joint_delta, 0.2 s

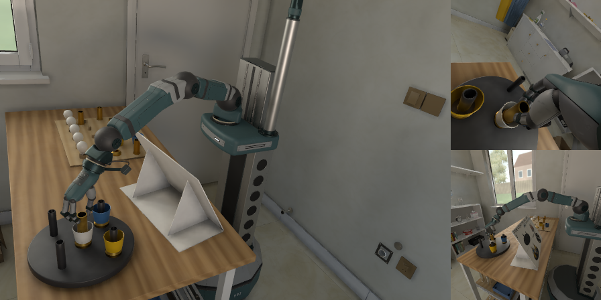R joints -27 65 49 30 0, 747 360 132, 0 0 -100, 89 45 0, 21, tips 15 26 125, 22 63 125, 5 61 125. Torso joints 614. Base. Camera 868 1206 796, -51 -74 -44, -85 50 14

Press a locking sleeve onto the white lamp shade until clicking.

R499511507479500485t502515497i499490497m499497499 B500500500
